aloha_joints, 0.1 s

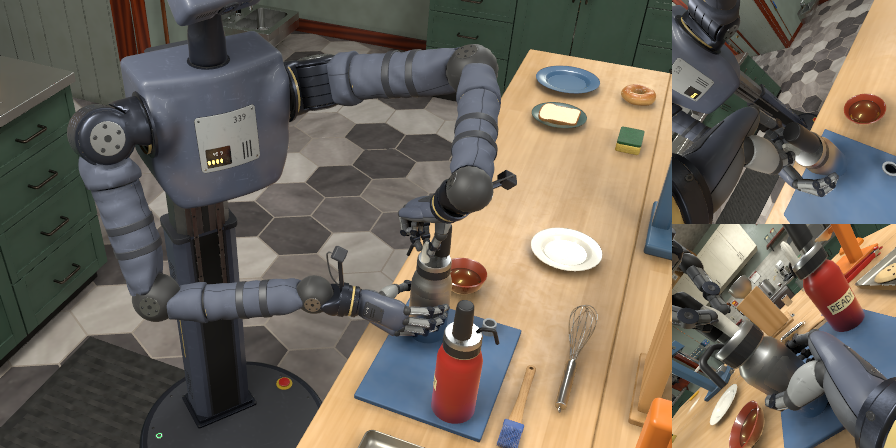R joints 21 -1 -55 87 10 -17 91, 481 250 103, -4 98 -17, 100 4 -1, 72, tips 15 3 125, 21 90 126, 4 90 126, -13 89 121, -28 88 109. L joints 112 36 -119 84 135 -106 -137, 477 235 234, -3 0 -100, 100 2 -3, 8, tips 15 -33 125, 24 -57 126, 6 -55 125, -10 -43 56, -22 -42 51. Torso joints 807. Base. Camera 1365 -475 1106, -70 41 -59, 50 87 1
[1.956, 0.635, -2.073, 1.465, 2.358, -1.848, -2.393, 0.09, 0.015, -0.033, 0.125, 0.024, -0.057, 0.126, 0.006, -0.055, 0.125, -0.010, -0.043, 0.056, -0.022, -0.042, 0.051, 0.360, -0.013, -0.968, 1.527, 0.172, -0.304, 1.580, 0.75, 0.015, 0.003, 0.125, 0.021, 0.090, 0.126, 0.004, 0.090, 0.126, -0.013, 0.089, 0.121, -0.028, 0.088, 0.109, 0.807, 0.000, 0.000, 0.000]

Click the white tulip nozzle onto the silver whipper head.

[1.960, 0.634, -2.070, 1.465, 2.362, -1.852, -2.389, 0.00, 0.015, -0.041, 0.122, 0.023, -0.051, 0.124, 0.006, -0.052, 0.123, -0.010, -0.043, 0.057, -0.021, -0.041, 0.052, 0.359, -0.012, -0.969, 1.525, 0.172, -0.303, 1.580, 0.60, 0.015, 0.016, 0.125, 0.021, 0.084, 0.126, 0.004, 0.087, 0.125, -0.013, 0.086, 0.121, -0.028, 0.088, 0.109, 0.807, 0.000, 0.000, 0.000]
